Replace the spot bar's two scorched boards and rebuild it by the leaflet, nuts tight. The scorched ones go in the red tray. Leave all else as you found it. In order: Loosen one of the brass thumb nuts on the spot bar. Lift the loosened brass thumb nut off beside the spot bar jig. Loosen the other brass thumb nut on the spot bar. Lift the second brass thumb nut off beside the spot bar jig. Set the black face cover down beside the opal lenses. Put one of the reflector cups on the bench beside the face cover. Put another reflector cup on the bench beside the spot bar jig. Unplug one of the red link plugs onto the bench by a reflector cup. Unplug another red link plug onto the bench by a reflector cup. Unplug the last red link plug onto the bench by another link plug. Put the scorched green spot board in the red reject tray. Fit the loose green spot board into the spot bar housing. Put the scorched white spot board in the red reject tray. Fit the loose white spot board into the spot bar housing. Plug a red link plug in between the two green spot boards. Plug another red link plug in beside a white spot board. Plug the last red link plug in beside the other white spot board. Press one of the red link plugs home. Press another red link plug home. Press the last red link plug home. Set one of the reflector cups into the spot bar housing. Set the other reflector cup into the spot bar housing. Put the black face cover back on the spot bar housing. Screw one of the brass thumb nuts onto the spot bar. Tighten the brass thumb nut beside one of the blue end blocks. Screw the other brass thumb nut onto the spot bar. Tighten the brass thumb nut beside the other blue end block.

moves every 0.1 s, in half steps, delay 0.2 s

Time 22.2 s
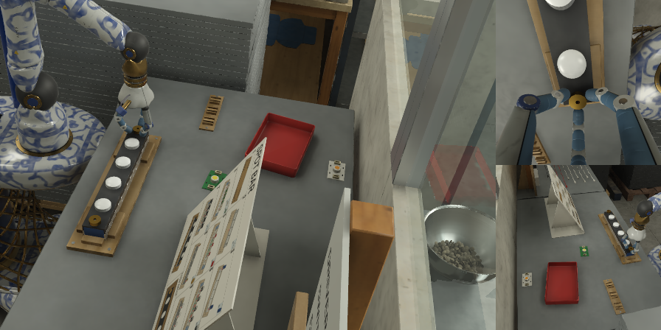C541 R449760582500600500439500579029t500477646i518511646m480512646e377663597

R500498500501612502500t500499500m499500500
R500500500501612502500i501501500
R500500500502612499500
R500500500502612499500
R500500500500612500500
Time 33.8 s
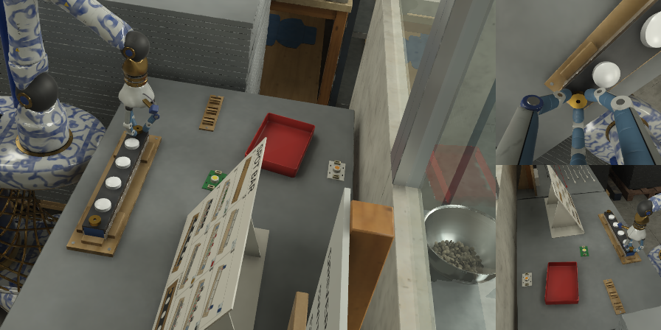C541 R449760582500600500401500488024t500480647i517510647m482510647e378663602

R500498500500394500500
R500498500498390501500
R500498500498388501500i486489491
R500498500500386500500
R500498500500388500500
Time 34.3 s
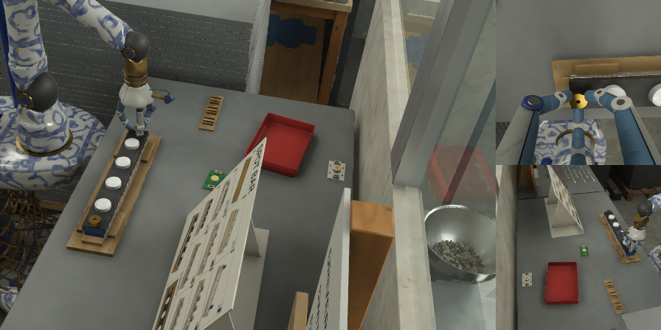C541 R449760582500600500434500425021t500482646i515510646m484509646e378663601

R500498500500388500500
R500498500500388500500
R500498500500388500500
R498498501497388500500
R498498501497388500500
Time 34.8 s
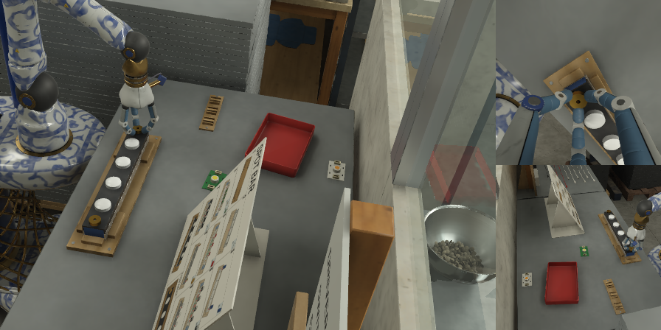C541 R449760582500600500542500409021t500482646i515510646m484509646e378663600

R500498500500388500500i486488491
R500498500500388500500
R500498500498388501500
R500498500498388501500
R500498500498388501500
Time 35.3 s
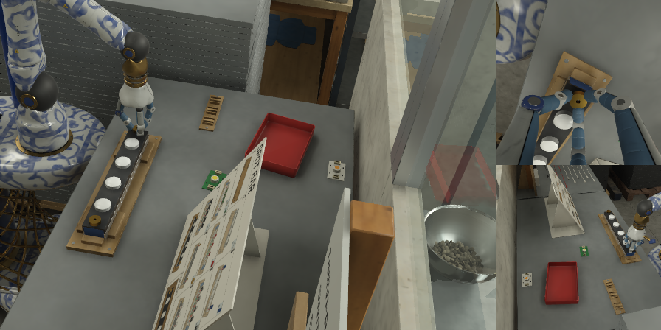C541 R449760582500600500600500491021t500482646i515510646m484509646e377663599

R500498500500388500500
R500498500500390500500
R500498500499388498500i487487491m515492492
R500498500499388498500
R500498500498388501500
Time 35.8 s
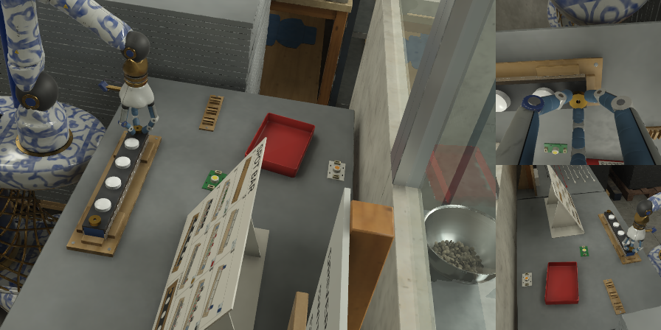C541 R449760582500600500558500581021t500482646i516510646m484510646e377663598

R500498500498388501500
R500498500500390500500
R500498500500390500500
R500498500499388498500
R500498500499412498500
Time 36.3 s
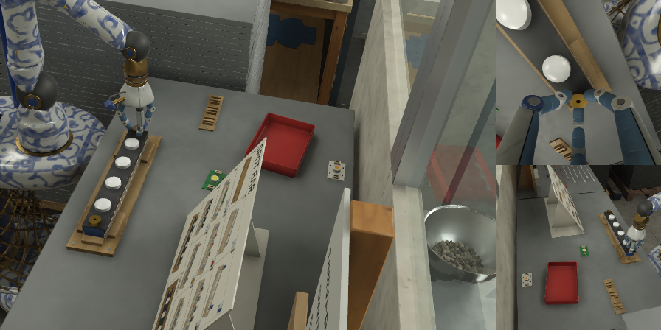C541 R449760582500600500459500591021t500482646i516509646m484510646e377663597

R500498500500458500500
hold
R500500500500498500500t500511495i488489493m512492494
Rt500509496i490491494m509494495
hold
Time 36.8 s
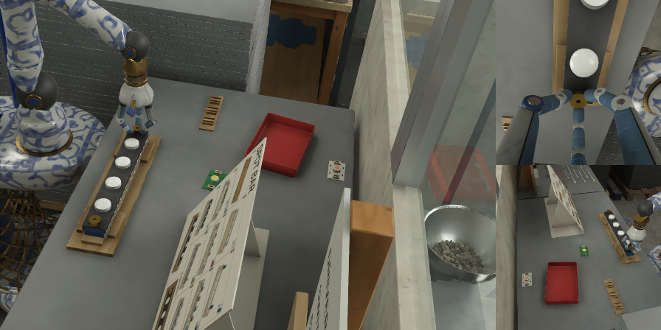C541 R449760583500600500414500552021t500482646i516509646m484510646e376664597

R502498499500504500500t500505498i495495497m505497498
R502498499500506500500t500501500i499500500m501500500
R500498500500506500500t500499500i501500500m499500500
Rt500498500i501500500m499500500
R500500500500512500500t500498499i501500499m498500499
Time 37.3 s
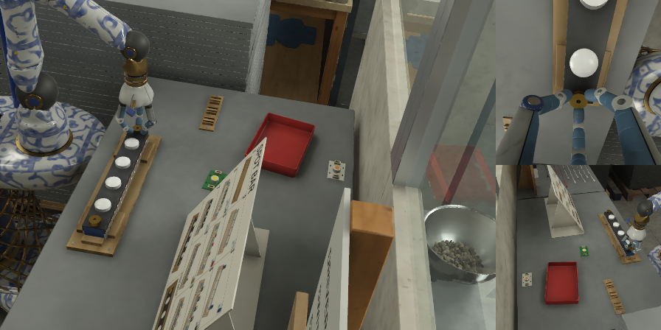C541 R449760582500600500415500553023t500481647i517510647m483511647e377664597

R500500500500532500500t500497499i502501499m498501499
R500500500500560500500t500497500i503501500m498501500
R500500500500584500500i502501500
R500500500502598499500m499501500
R500500500502604499500t500499500i501501500m499501500
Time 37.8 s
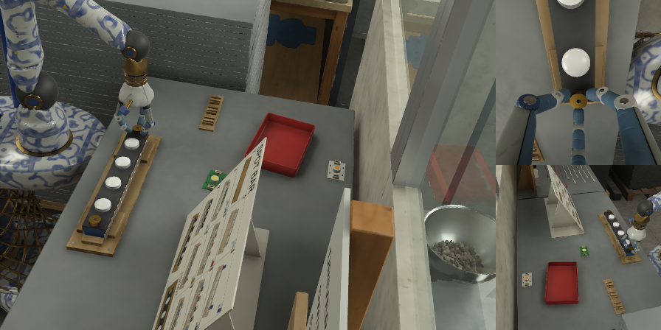C541 R449760583500600500432500573029t500477646i520511646m481511646e376664597

R500498500501606502500
R500498500501604502500m499500500
R500500500502604499500
R500500500502604499500
R500500500500604500500
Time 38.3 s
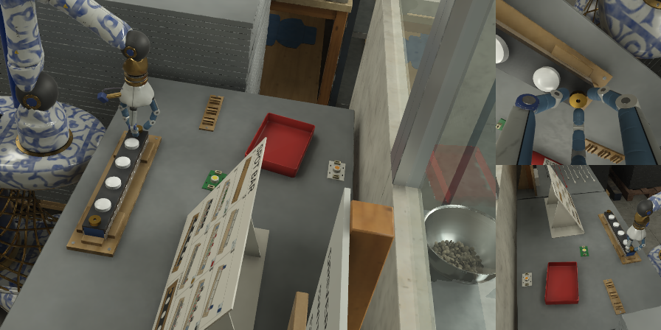C541 R449760582500600500520500598033t500476646i521512646m480512646e377663598

R500500500501604502500
R500500500502604499500
R500500500502604499500
R500500500500604500500
R500500500501604502500
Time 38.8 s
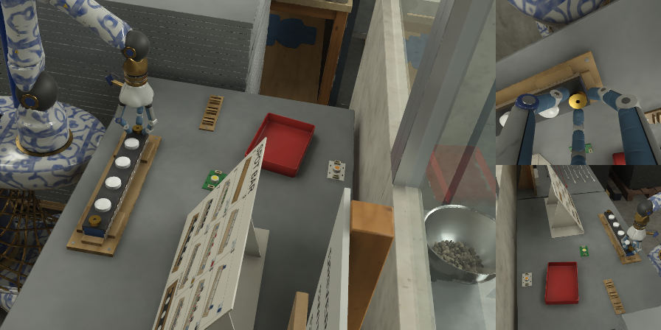C541 R449760583500600500592500538033t500476646i521512646m479512646e377663599

R500498500502604499500
R499498498502604499500
R499500498500606500500
R500500500500604500500
R500500500502604499500
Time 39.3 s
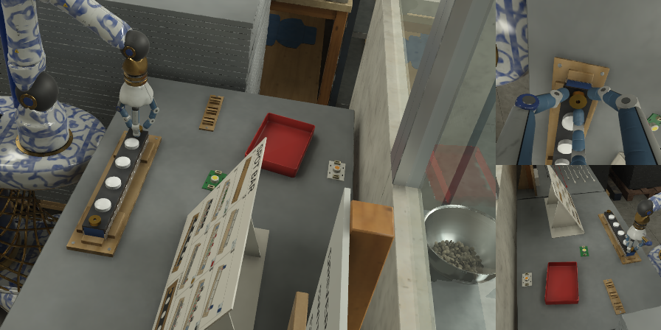C541 R449760582500600500584500445033t500476646i521512646m479512646e377663600

R500500500502604499500
R500500500500582500500
R500500500500540500500
hold
hold
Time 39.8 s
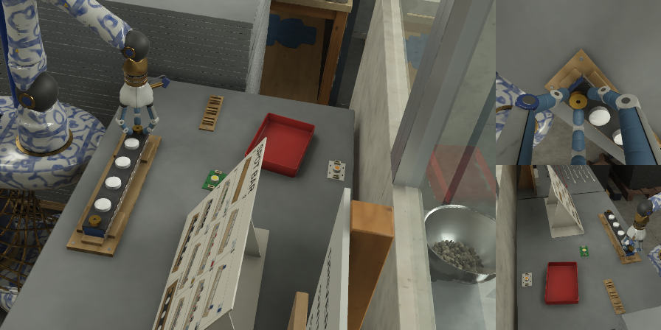C541 R449760582500600500508500400033t500476646i521512646m479512646e377663601

hold
R500500500500496500500t500505500i496498500m504498500
R500500500500494500500
Rt500505500i496498500
R500500500500494500500i496498500m504498500
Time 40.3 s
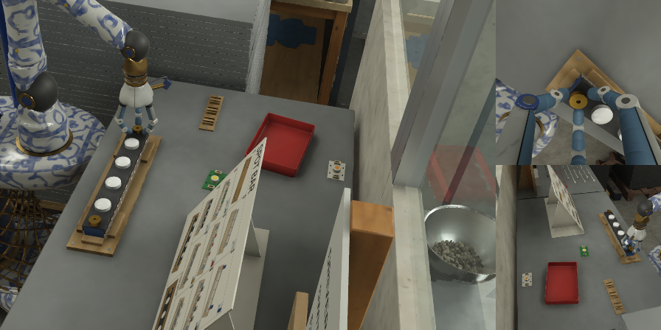C541 R449760582500600500505500400031t500477646i521512646m480512646e377663601

R500500500500476500500t500499500i496498500m499500500
R500500500500454500500t500503499i497499499m503498499
R500500500500428500500t500508497i492495496m509495496
R501500502500406500500t500510496i489493494m513493494
R500498500498396501500t500510496i489491494
